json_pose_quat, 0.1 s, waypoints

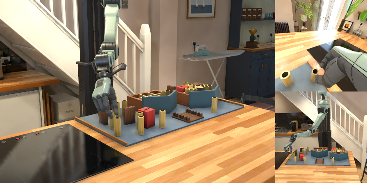R 666 -516 1044, 34 16 -93, 42 -91 0, 17, tips 20 32 148, 20 82 150, 8 53 88, -13 48 78. Base. Camera 1712 -1405 1494, -69 68 -25, 71 71 0
{"arm": {"position": [0.666, -0.516, 1.044], "rotation": [0.042, -0.959, -0.209, -0.185], "gripper": 0.017, "thumb": [0.020, 0.032, 0.148], "index": [0.020, 0.082, 0.150], "middle": [0.008, 0.053, 0.088], "ring": [-0.013, 0.048, 0.078]}, "base": [0.000, 0.000, 0.000]}

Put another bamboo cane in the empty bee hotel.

{"arm": {"position": [0.674, -0.512, 1.032], "rotation": [0.042, -0.959, -0.213, -0.185], "gripper": 0.018, "thumb": [0.020, 0.030, 0.148], "index": [0.020, 0.083, 0.150], "middle": [0.008, 0.053, 0.090], "ring": [-0.013, 0.049, 0.080]}}
